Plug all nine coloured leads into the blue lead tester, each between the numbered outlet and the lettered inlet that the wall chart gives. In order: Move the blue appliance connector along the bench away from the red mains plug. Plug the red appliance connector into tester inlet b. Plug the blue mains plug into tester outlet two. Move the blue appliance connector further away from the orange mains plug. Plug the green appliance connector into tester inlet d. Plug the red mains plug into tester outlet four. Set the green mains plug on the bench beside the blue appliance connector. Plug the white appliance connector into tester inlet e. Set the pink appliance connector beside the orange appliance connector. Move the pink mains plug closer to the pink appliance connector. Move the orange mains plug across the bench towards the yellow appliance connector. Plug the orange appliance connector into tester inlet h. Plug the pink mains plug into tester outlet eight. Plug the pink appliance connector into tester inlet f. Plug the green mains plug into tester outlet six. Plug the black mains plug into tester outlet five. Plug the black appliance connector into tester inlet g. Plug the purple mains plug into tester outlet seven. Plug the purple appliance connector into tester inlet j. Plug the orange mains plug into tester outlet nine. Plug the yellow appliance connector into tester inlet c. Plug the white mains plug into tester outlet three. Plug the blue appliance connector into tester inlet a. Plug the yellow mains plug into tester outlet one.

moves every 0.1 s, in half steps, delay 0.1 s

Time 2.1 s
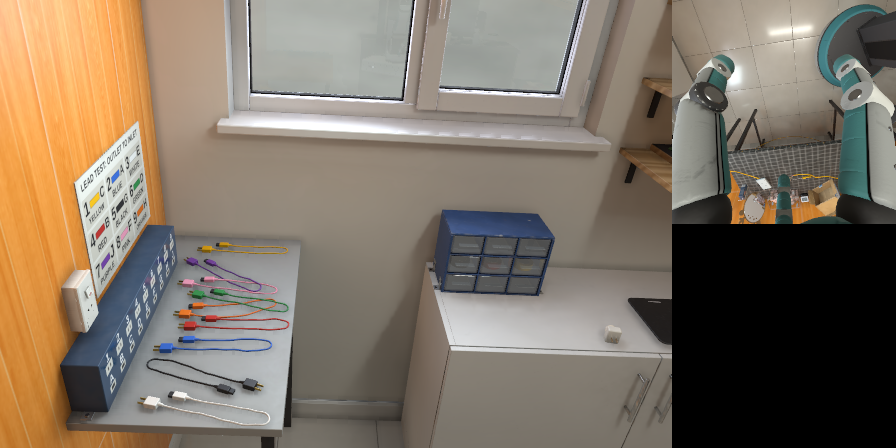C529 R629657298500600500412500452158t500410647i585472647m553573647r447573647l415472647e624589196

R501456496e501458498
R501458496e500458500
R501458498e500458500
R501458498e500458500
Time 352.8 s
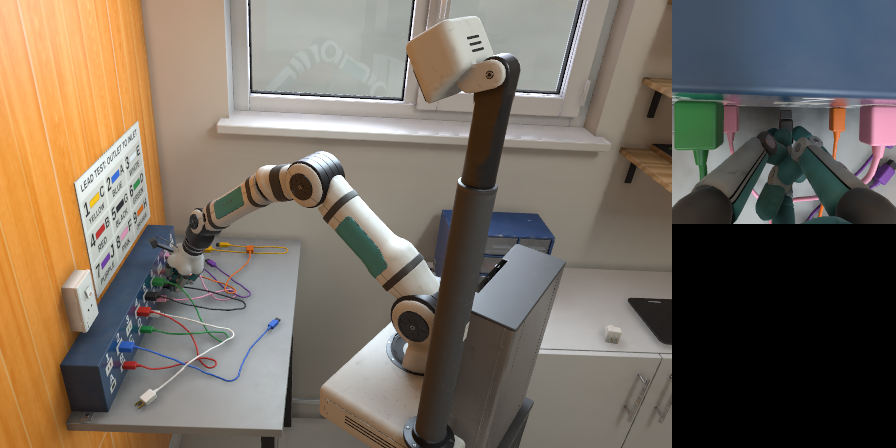C529 R398730562455589510571529565017t500524608i477509581m513511647r504493629l490495643e497618507

R508498501
hold
hold
R498496499497502497500
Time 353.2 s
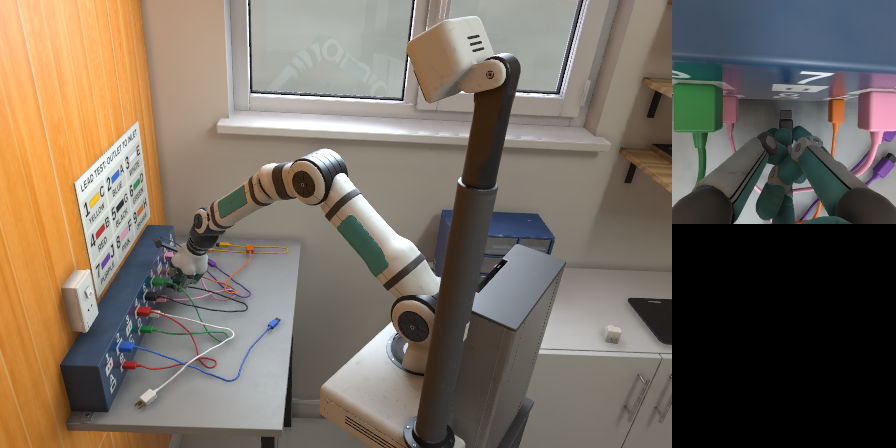C529 R400730562455589510571529565016t500524608i477509581m513511647r504493629l490495643e498617507

R494496500495506496500
R492496499495506496500
R494498500497504497500
R494498500
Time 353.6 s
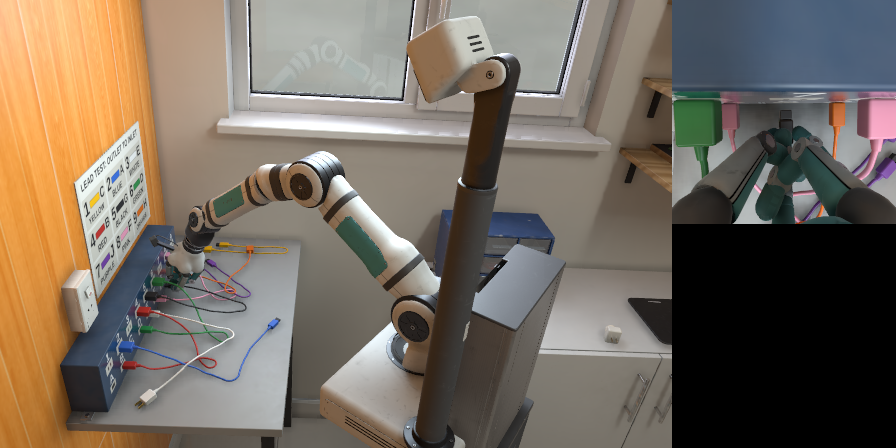C529 R398729562458590509574529561017t500524609i477509581m513511647r504492628l490495643e497619507

R494496500
R497496501
hold
hold
hold
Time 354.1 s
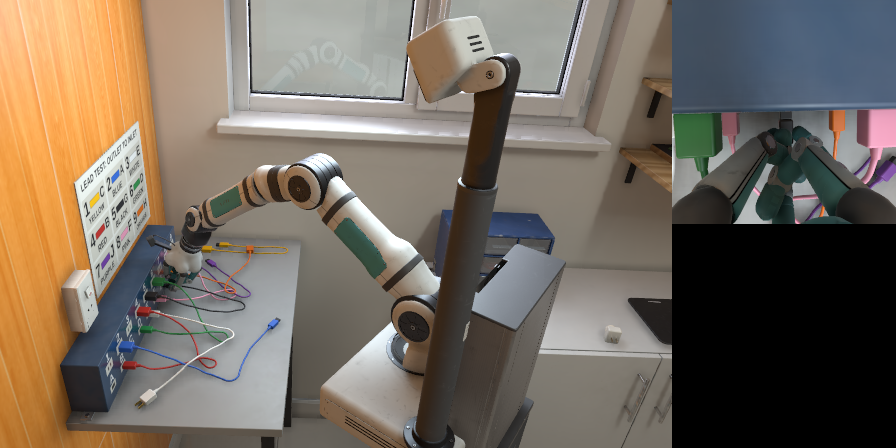C529 R397729562458590509574528561017t500524609i477509581m513511647r504493628l490495643e496620507

hold
R498498499
R494498500
R492498499
R492498499
hold
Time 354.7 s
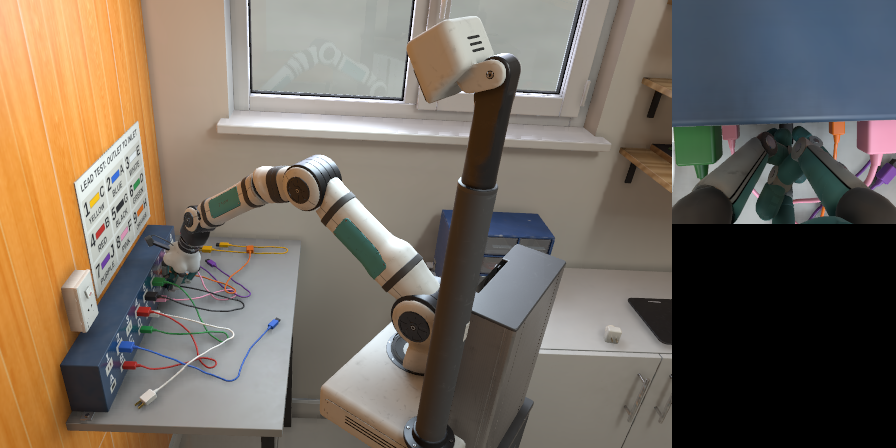C529 R396729562458590509574528561016t500524608i477509581m512511647r504493629l490496643e495621507

hold
R498498499500500500500
hold
hold
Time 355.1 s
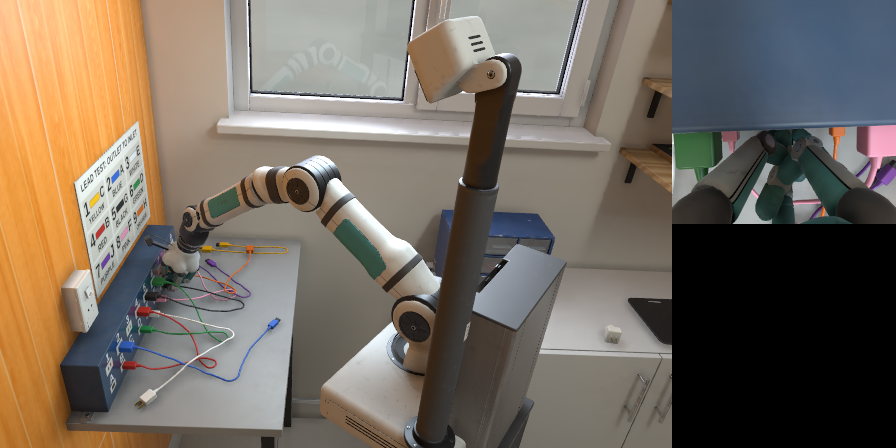C529 R395729562458591509574528561016t500524609i477509581m512512647r504493628l489497644e495622507

hold
hold
R494498500
R489498500
R487496499
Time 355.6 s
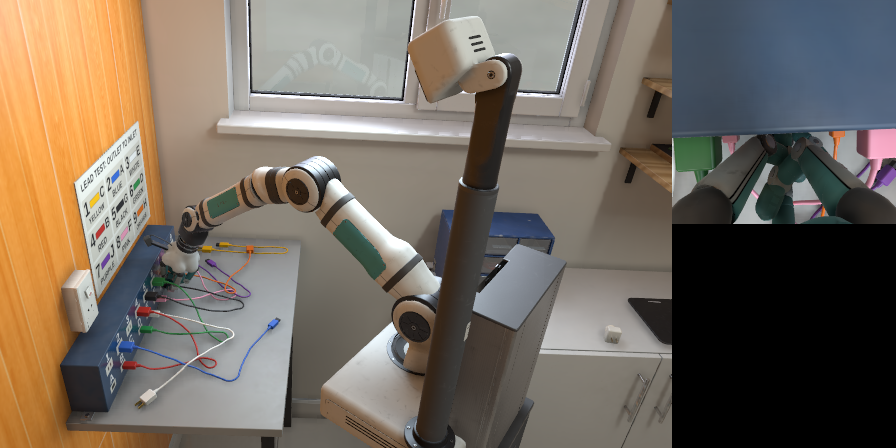C529 R395729562459591509574528561017t500524609i477509581m511512647r504493629l489497644e494622507

R486498499
hold
hold
hold
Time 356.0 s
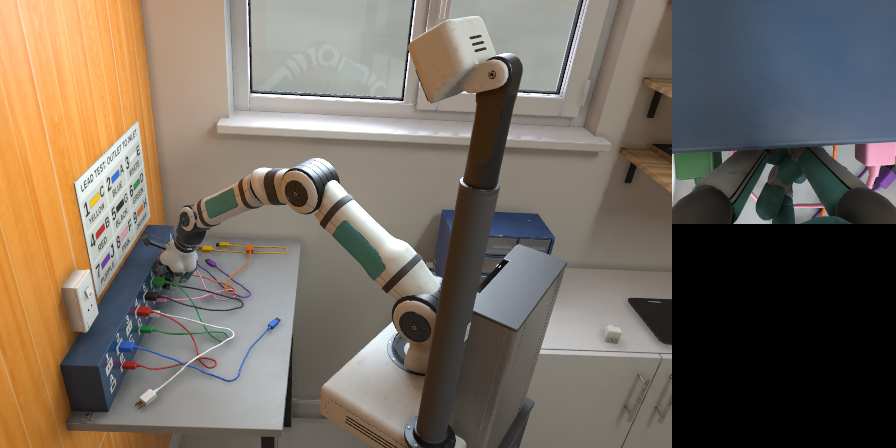C529 R394729562459591509575528561017t500524608i477509581m511514647r504493629l488500644e494623507

Rm506508500l490497500
hold
Rm507508499l490496500
Rt500505489m504505500l490496499
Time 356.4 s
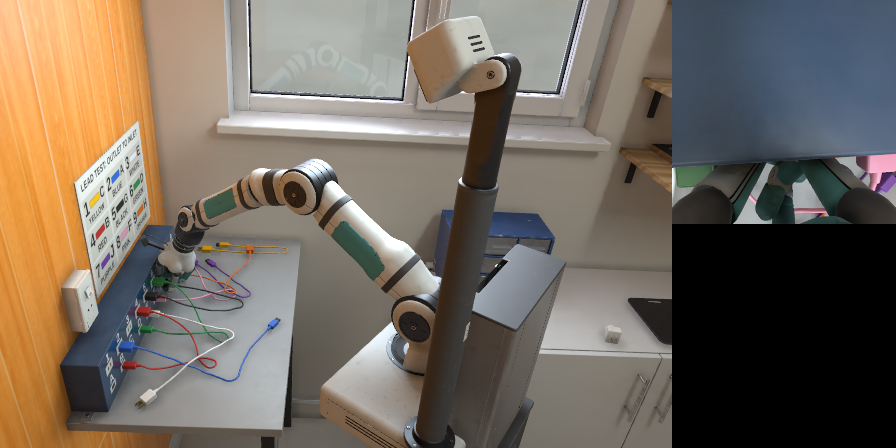C529 R392729562458591509574528561022t500524609i477509581m515519647r504493629l481498643e493623507

Rt500507482m500500501l493497500
Rt500508478m498497501l496498500
Rt500509474
Rt500510471m498498500l499500501
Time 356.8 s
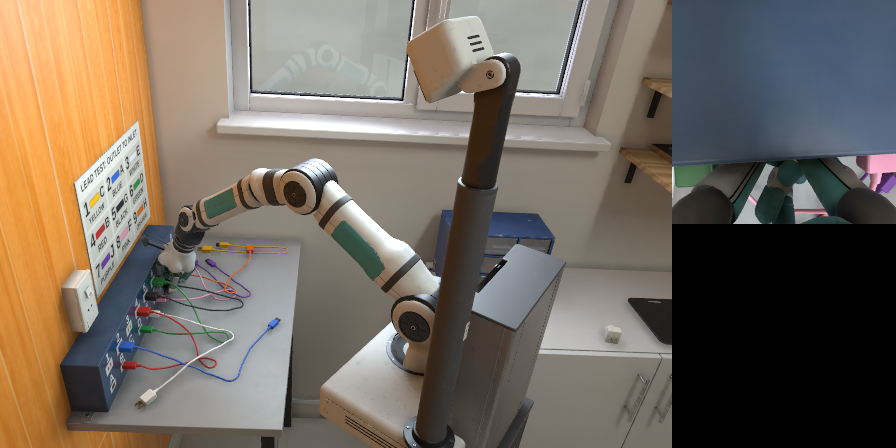C529 R392729562458590509574529561024t500525607i478509579m516520648r505492627l475495642e493623507

Rt500511468m499499500
Rt500509471
Rt500505488l501498502
Rt500502495l501498503
R504498500t500501496m500501499l501498503
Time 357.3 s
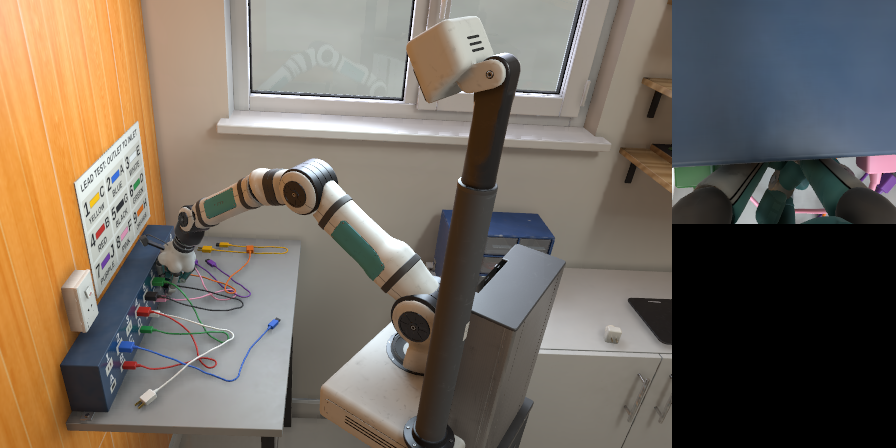C529 R392729562458590509574528561024t500527604i478510577m515519647r505492626l475495644e493623507

R513498501498500506500
R521500502494500510500t500503494l501499501
R526504504491498512500
R528504506493498512500
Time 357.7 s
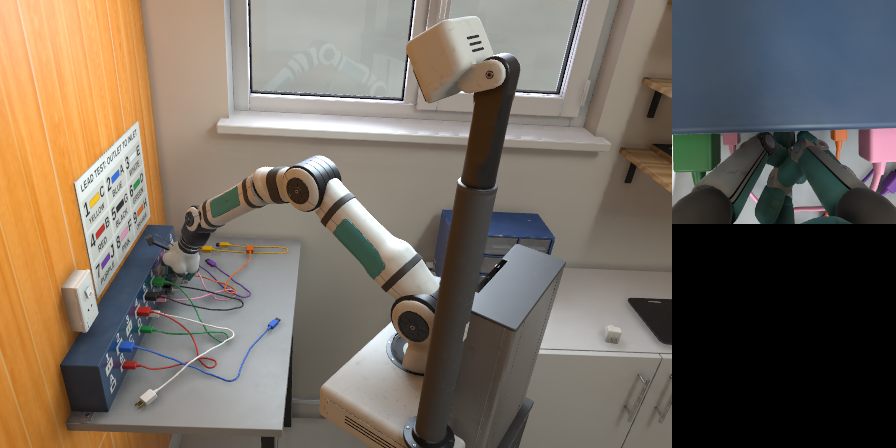C529 R395730562454589506572534560024t500525608i478509579m514520646r505490626l476493647e495622508

R526506506493498512500
R525506503493498512500
R516504504495500509500
hold
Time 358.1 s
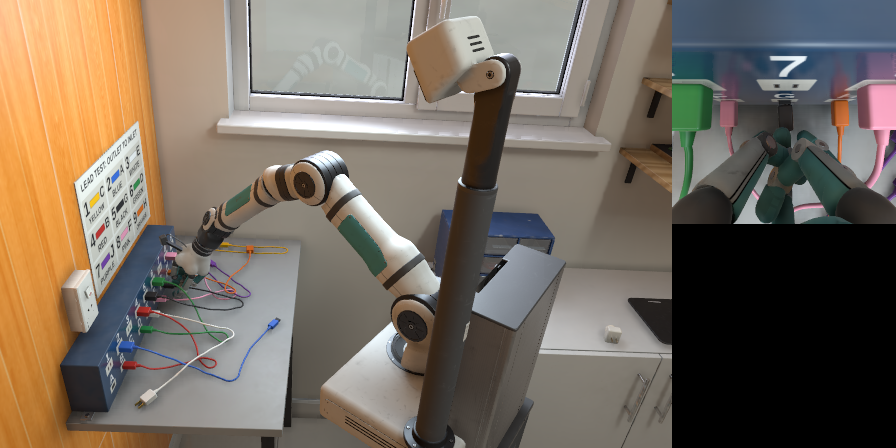C529 R399731563446584501568543559024t500525607i478509580m515520646r504491627l476493647e499620511

hold
hold
Rm494492500l510503500
Rm489486493l517505494
Rm487483488l521506488
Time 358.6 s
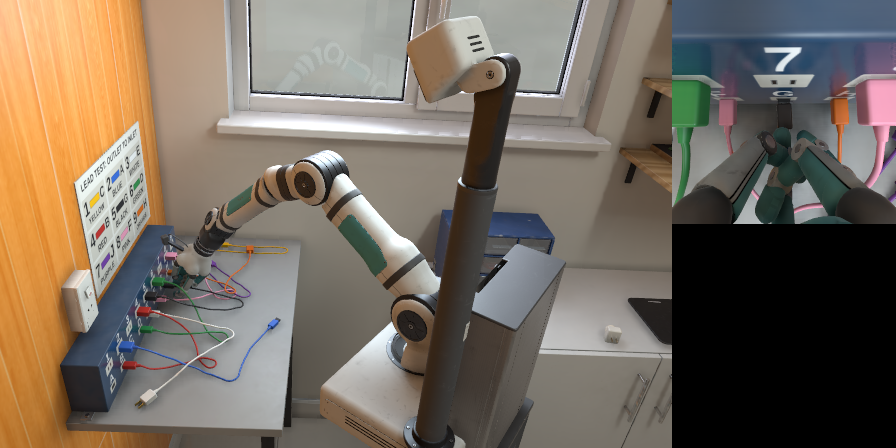C529 R399731563446584500568544559023t500525608i477509580m514518647r504490627l478494647e499620511

Rm488483486l520506486
Rm489484485l519506485
Rm488485484l518507484
hold
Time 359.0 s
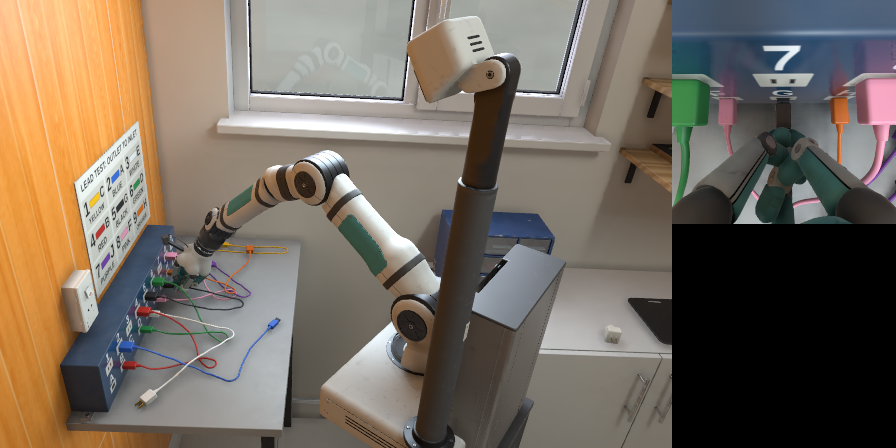C529 R400732563446584500568544559013t500525607i478509580m506506640r504491627l493496641e499620511

Rl518507484
hold
hold
R494494500
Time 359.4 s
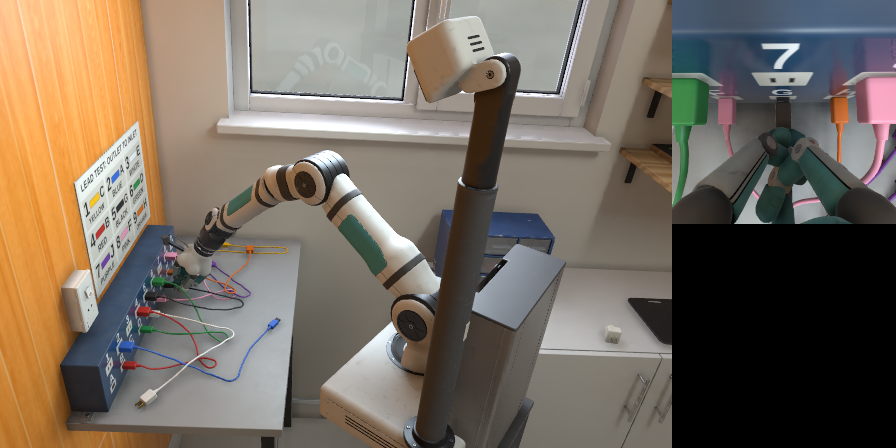C529 R400732563446584500568544559013t500525606i478510580m506505639r504491627l493496640e499620511

R487494499
R481494499
R475494497t500503493l518506484
R474494496
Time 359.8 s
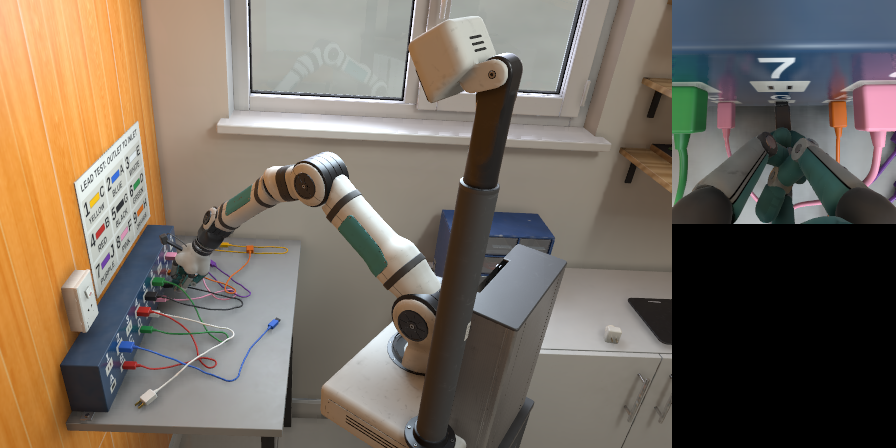C529 R398731563446584500568544559013t500525608i477509580m505507639r504491627l492498639e498621511

R471492497
R472492500
R468490498l520503485
R464492499
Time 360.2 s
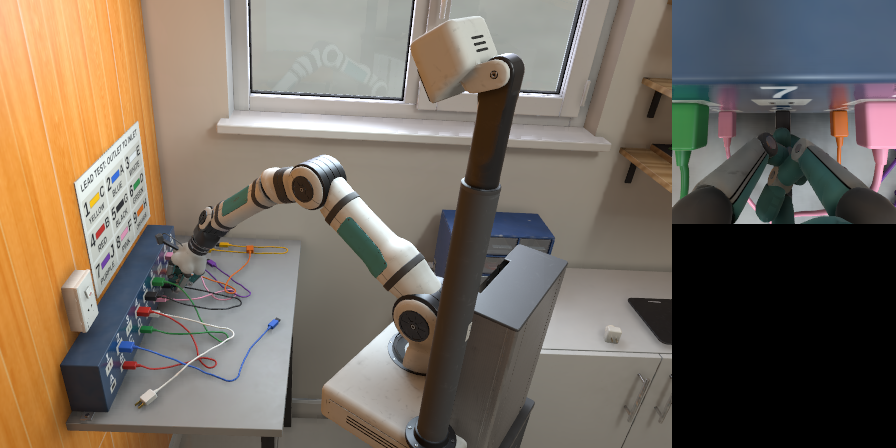C529 R396731563446584500568544559014t500524606i477509580m501511639r504491628l488502639e497623511

R462492498
R465494497
R471496497
R484498498
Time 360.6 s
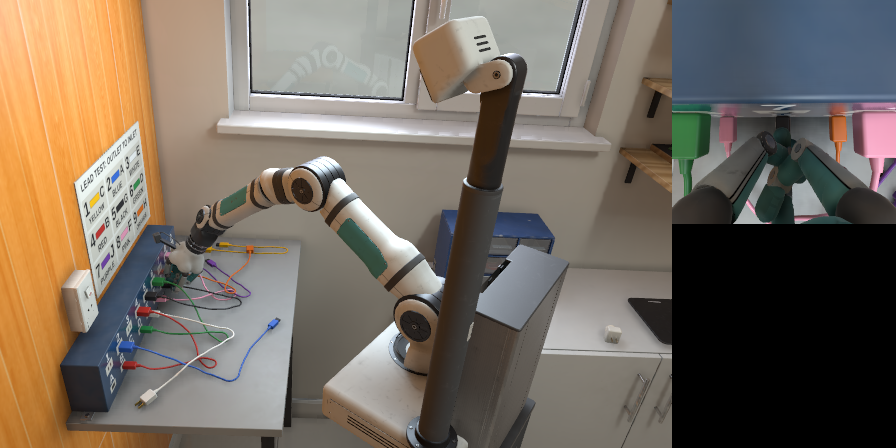C529 R395730563447585500568543559017t500524608i477509580m497515638r504491627l485507639e496624511

R498500499
R511502498
R516500498l522501485
R511496498m491482486l519504486
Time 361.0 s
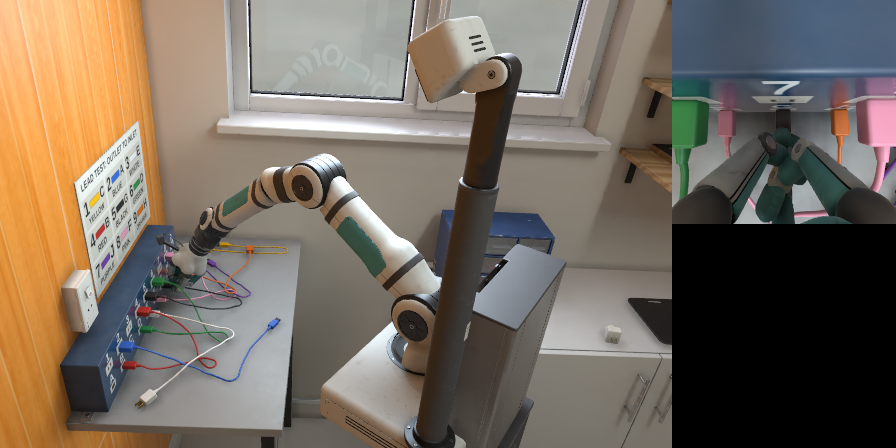C529 R397732563446584500568544559013t500524606i477509580m503509638r504491627l490500639e497622511

Rl518506485
Rm489485486
hold
Rm500500499l501500503
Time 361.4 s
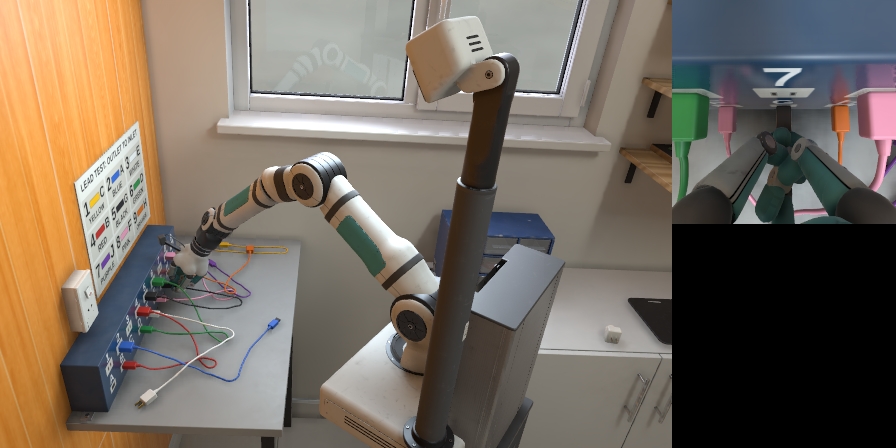C529 R397732563446584500568544559012t500524607i477509580m504507638r504491627l491498639e498621511

Rm506508500l486495508
Rm507508500
Rm507508500
Rm508511505
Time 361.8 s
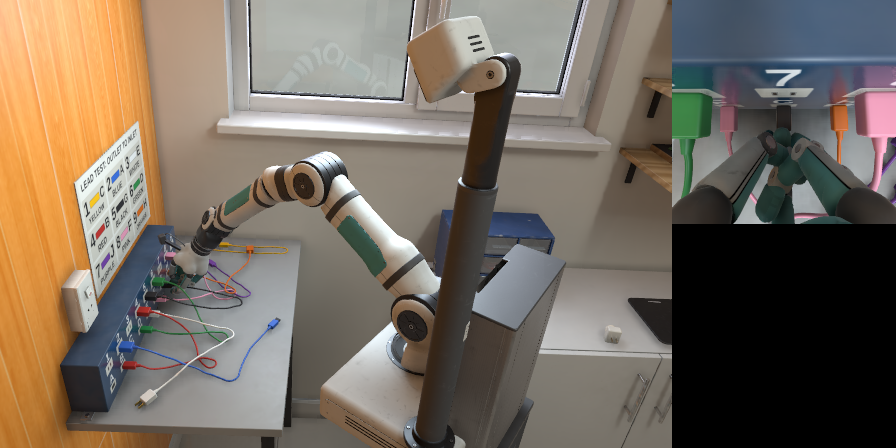C529 R398731563446584500568544559018t500524607i477509580m509513638r504491628l480494646e498620511

Rm505506506
Rm501501505l499499500
Rm500499504
hold
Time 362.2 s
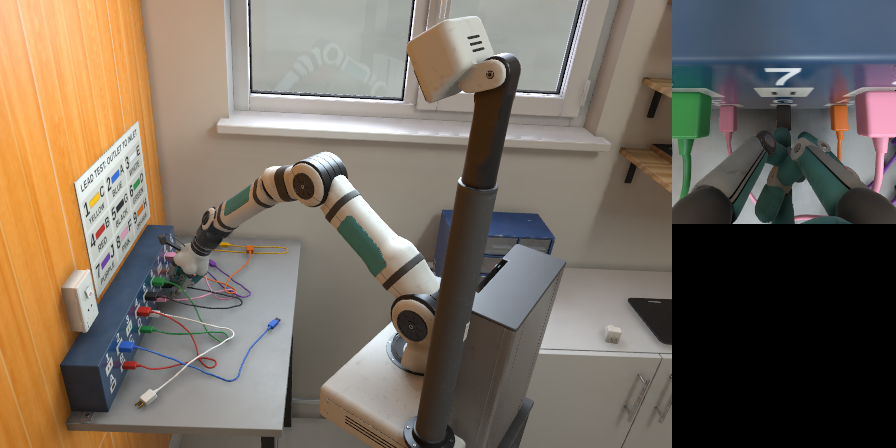C529 R398731563446584500568544559023t500524609i477509580m514520644r504490627l477493647e498621511

hold
R513482501m500500501
R525462503
R541440511499506502500
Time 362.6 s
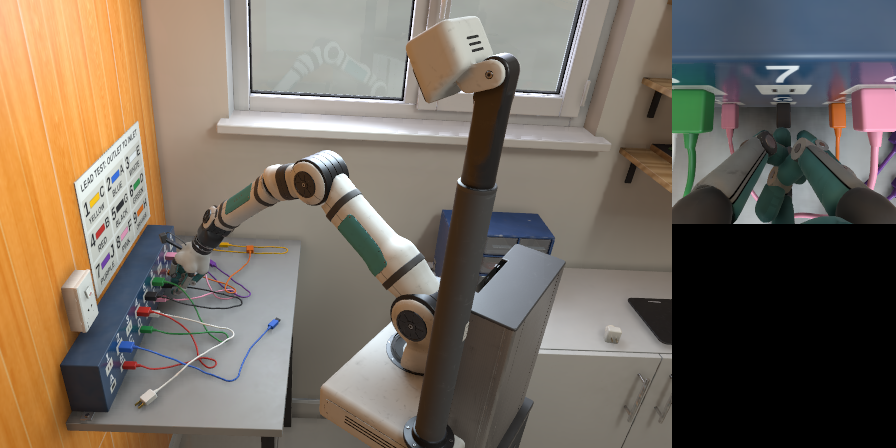C529 R399729563446584500568544559023t500524607i478509580m514520647r504491627l477492647e499619511

R552428520501510503500
R558420527501514503500
R560420534499518504500
R554426549500522504500
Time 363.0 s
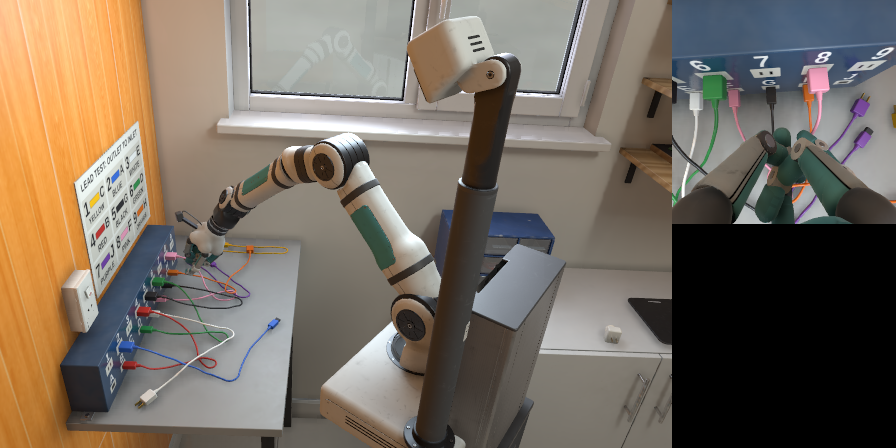C529 R410713568444583506572545553023t500524608i477509580m514520647r504491627l477492647e509608508

R546440565500522504500
R526466583500522504500
R504494594500522504500
R483526588502522505500
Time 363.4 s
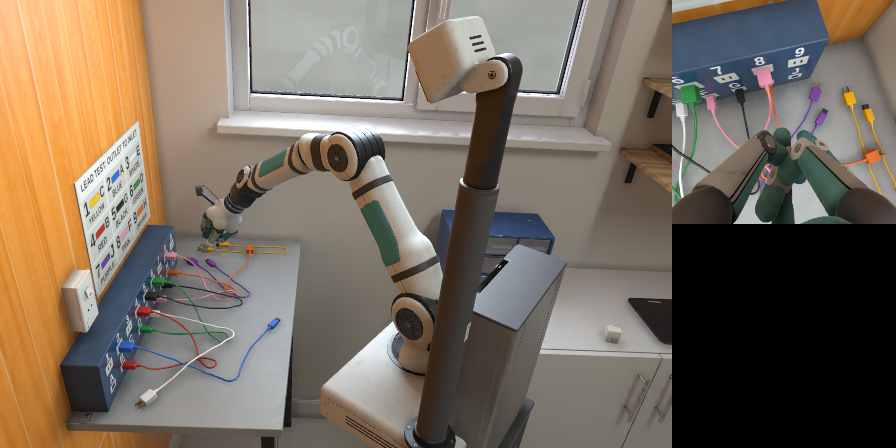C529 R418703584443581515578548540023t500524607i477509580m514520647r504491627l477492647e516603508

R467550573502522505500
R465568553502518505500
R467576535502514505500
R478564519503510503500
